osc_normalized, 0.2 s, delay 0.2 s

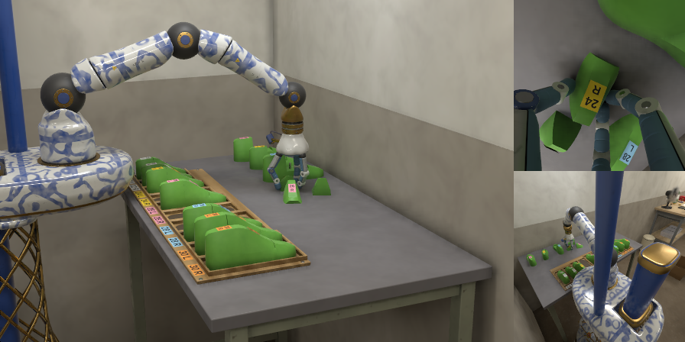R 652 -99 867, 0 1 -100, 99 -14 0, 31, tips 0 -40 147, 10 11 147, -10 11 147. Base. Camera -111 -1886 1456, 33 90 -27, 94 -35 -2

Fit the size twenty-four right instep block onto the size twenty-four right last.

[0.005, 0.044, 0.255, 0.000, -0.002, -0.097, 0.79, 0.000, 0.000, 0.000, 0.000, 0.000, 0.000, 0.000, 0.000, 0.000, 0.000, 0.000, 0.000]
